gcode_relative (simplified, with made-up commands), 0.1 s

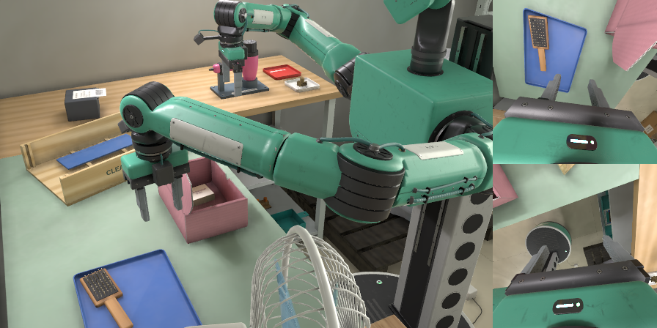R 402 -416 207, 0 0 -100, 0 -100 0, 110. L 705 136 198, -1 0 -100, -97 -22 1, 55. Base. Camera 781 902 733, -26 -82 -50, -95 31 -1

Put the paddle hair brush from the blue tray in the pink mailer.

T2 G91 G1 X19.1 Y5.3 Z-16.6 A0.1 B0.0 C1.0 S55.4
